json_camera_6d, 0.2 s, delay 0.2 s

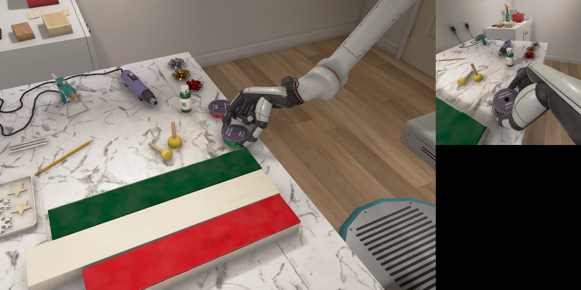R 51 -33 1067, -52 82 26, -56 -55 62, 45, tips 21 20 176, 21 111 178, 9 62 99, -14 57 88, -30 57 80. Camera 702, 0 -75 -66
{"arm": {"position": [0.051, -0.033, 1.067], "rotation": [-0.650, -0.182, -0.738, -0.556, -0.549, 0.624], "gripper": 0.045, "thumb": [0.021, 0.020, 0.176], "index": [0.021, 0.111, 0.178], "middle": [0.009, 0.062, 0.099], "ring": [-0.014, 0.057, 0.088], "little": [-0.030, 0.057, 0.080]}}

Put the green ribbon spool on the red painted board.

{"arm": {"position": [0.051, -0.036, 1.064], "rotation": [-0.650, -0.181, -0.738, -0.556, -0.549, 0.624], "gripper": 0.030, "thumb": [0.021, 0.024, 0.176], "index": [0.022, 0.107, 0.178], "middle": [0.009, 0.062, 0.098], "ring": [-0.014, 0.058, 0.086], "little": [-0.030, 0.057, 0.079]}}
